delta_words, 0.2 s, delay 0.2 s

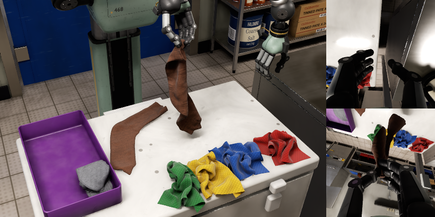R 47 551 1046, 18 79 -58, 78 24 58, 0, tips 0 -6 143, 23 5 144, 0 12 147, -23 5 145. L 392 778 1260, 1 100 1, 90 -1 43, 34, tips 0 26 145, 23 -25 147, 0 -25 147, -23 -25 147. Base. Camera 1780, 0 60 80, 100 0 0

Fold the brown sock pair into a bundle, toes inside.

R left 24 up 44 near 9 tipnear 5 ccw 2 tipleft 3 close 1t500505498i500500500m500493498r500500500 L right 0 close 1t500500500i500500500m500500500r500500500 B500500500
